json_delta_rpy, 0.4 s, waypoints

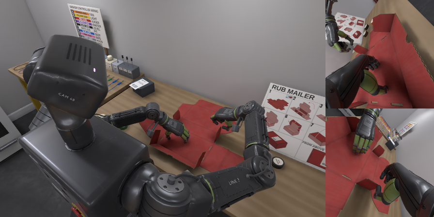R 608 -129 85, 17 12 -98, 7 99 13, 10, tips 18 29 107, 18 65 108, 6 44 74, -10 40 66, -22 39 59. L 468 37 17, 20 7 -98, -32 95 0, 68, tips 15 -7 124, 19 -93 124, 4 -87 125, -12 -88 122, -28 -90 109. Base. Camera -102 -349 797, 60 49 -64, 59 -80 -6

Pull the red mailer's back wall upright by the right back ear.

{"right": {"position": {"x": 6.5, "y": 1.1, "z": -24.0}, "rotation": {"roll": 0.0, "pitch": 0.1, "yaw": 1.4}, "thumb": {"thumb_x": -0.7, "thumb_y": 0.2, "thumb_z": -0.4}, "index": {"index_x": 0.0, "index_y": -0.2, "index_z": -0.1}, "middle": {"middle_x": -0.3, "middle_y": -0.3, "middle_z": -0.3}, "little": {"little_x": 0.6, "little_y": 0.2, "little_z": -0.5}}, "left": {"position": {"x": -2.2, "y": 3.3, "z": -11.2}, "rotation": {"roll": 1.6, "pitch": 0.9, "yaw": 0.0}, "grip": 0.70, "thumb": {"thumb_x": 0.8, "thumb_y": -0.3, "thumb_z": 0.1}, "index": {"index_x": 2.1, "index_y": 2.7, "index_z": 1.1}, "middle": {"middle_x": 0.0, "middle_y": -0.2, "middle_z": 0.0}, "ring": {"ring_x": 0.0, "ring_y": 0.2, "ring_z": 0.0}, "little": {"little_x": 0.0, "little_y": 0.0, "little_z": 0.1}}, "base": {"forward": -0.1, "left": 0.1, "turn_left": 0.0}}
